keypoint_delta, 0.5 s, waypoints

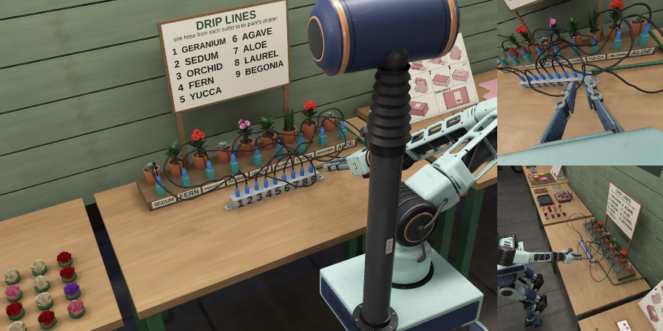R 198 868 1396, -54 50 68, 78 1 62, 22. Base. Camera 984, -4 52 85, 100 8 0

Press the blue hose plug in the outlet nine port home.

R474553555494482506494481507
